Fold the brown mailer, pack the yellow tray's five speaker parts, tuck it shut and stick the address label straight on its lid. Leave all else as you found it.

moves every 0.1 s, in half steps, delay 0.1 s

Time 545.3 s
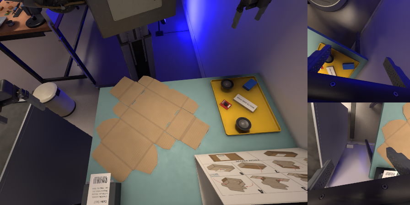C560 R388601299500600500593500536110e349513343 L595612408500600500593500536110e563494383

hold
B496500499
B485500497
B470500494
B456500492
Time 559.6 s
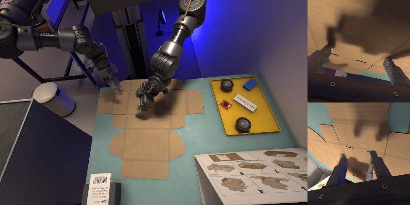C560 R449653359533582454497550586048e394565349 L466665340443582500504504400110e531583393

R554508587e769468545
R546506573e754456578 Le500504500
R533504550e691462580
R516504523e603476552
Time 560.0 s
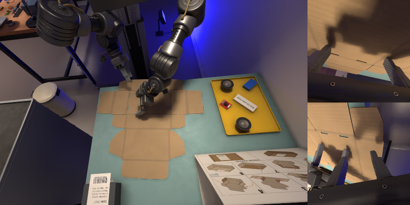C560 R459654375534582454496550587048e439559360 L466665340442582500504503400110e531583393

Re534488520
hold
hold
hold
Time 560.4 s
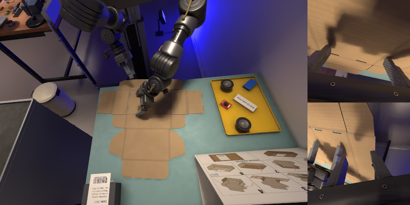C560 R460654377533582453497550586048e444557363 L466665340443582500504503400110e531583393

hold
R503500500
R503500500
hold
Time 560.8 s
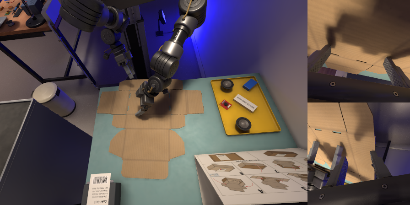C560 R460654377532582453497550586048e444557363 L466665340442582500504503400110e531583393

hold
hold
R514516500502506499500 L506508501497510500500
R529534499502510499500 L510512503494518499500
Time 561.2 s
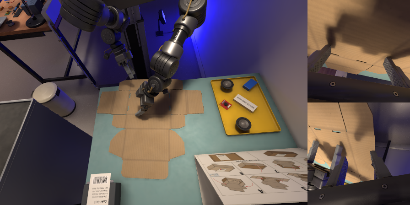C560 R461655377532582453497550586048e444558363 L466666340442582501502502400110e531583393

R535550497500512500500 L510514503494516499500
R529556496500510500500 L506514501
R518552494500508500500 L504516499
R507542493
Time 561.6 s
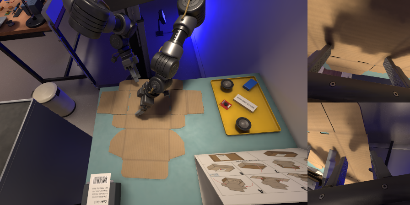C560 R467665377529582451504550586048e445567364 L467666341442581502496500400110e530583392

R501522487e483512490
R499502481
R500482483
R498472487502502503500
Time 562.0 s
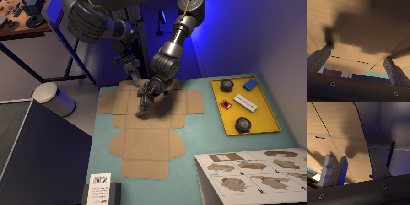C560 R467667375529582451504550586049e442568362 L467666341442581502496500400110e530583393

R497464485514504510500
R498462480526506513500e407448451
R498464472535508515500e379462446
R496468466538506515500e388466457
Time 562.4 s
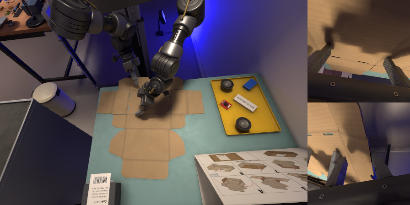C560 R466660373520591463504537593050e429559355 L467666340442581502496500400110e530583393

R497470461540506516500
R497476458540504516500
R499480457538502515500
R498484455535502515500
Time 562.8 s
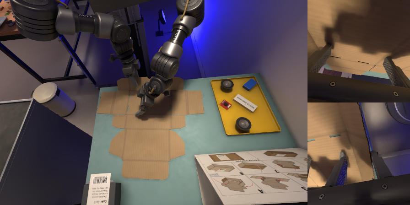C560 R466655366509599488504511599049e413553351 L467666340442581502496500400110e530583393

R498490455525502514500
R497494458514502512500
R499510474504500509500
R499526491
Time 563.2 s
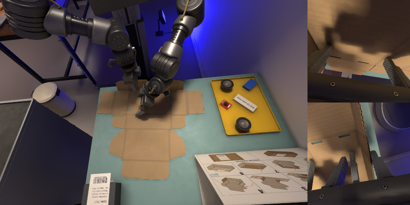C560 R465654360501600501504499600049e413552351 L467666340442581502496500400110e530583393

R500538510497500502500
R501538519494500502500
R500526514
R501512504
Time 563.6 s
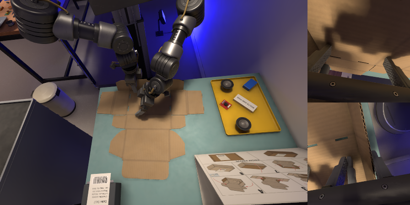C560 R465660363500600498504502600049e416557351 L467666340442581502496500400110e530583393

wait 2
R500502497500500500460
R500502497500500500460
R500502497500500500460
hold
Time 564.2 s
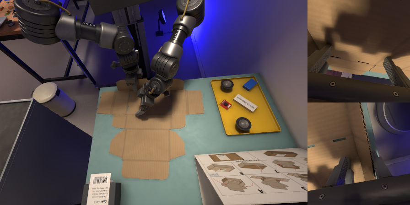C560 R465660363500600498504502600041e416557351 L467666340442581502496500400110e530583393

R499502496500500500466
hold
hold
hold
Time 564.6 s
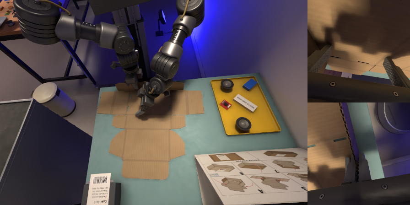C560 R465660363500600497504503600003e416557351 L467666340442581502496500400110e530583393

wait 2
L512492496500500497460
L524468488500500497460
R495500503502496496500 L543446477496496498460
R490496507503492493500 L557440477493492497466
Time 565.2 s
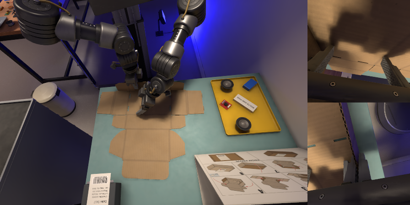C560 R465660362500600497504503600003e415557351 L470662339443582503496500400085e533579392

R485492513503486490500 L572454481492488496500
R483490514502484489500e461488493 L580468485491486494500
R482490515502482486500 L585478492489484495500
R482488515502482486500 L586476498488482494500
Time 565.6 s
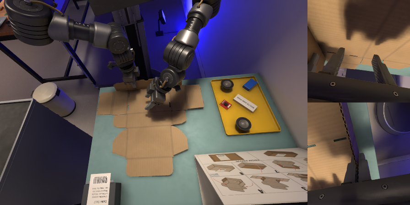C560 R462658365506600498495502600003e408555350 L484654335446584493504494400058e549574395

R482488515504480485500 L589472505488482494500
R483490514502482486500 L589468508488484494500e590476541
R485492510502484486500 L592468509488488496500e587476546
R490494510502488489500 L591470507488492496500e576478544
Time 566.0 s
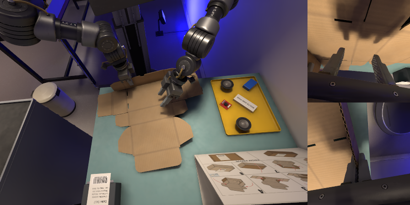C560 R458656367514599500483502598003e399555349 L501648336451585480515486402058e567571403

R493496505503492493500 L592478499488496501500e564486543
R498500504 L591484487488500504500
L592490481486502505500
L588496482486504505500
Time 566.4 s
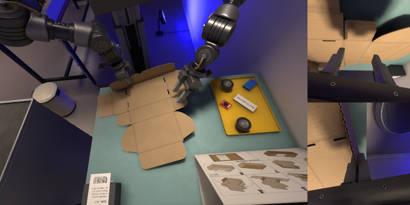C560 R457655368518598501478503598003e396555349 L519644335450582472518478404058e578569411

L568526486
L549558490
L525576490
L509570491
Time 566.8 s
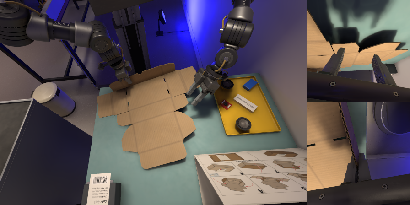C560 R457655368518598501478503598003e396555349 L532650333449580469517473405058e579574413

L501546494
hold
hold
hold
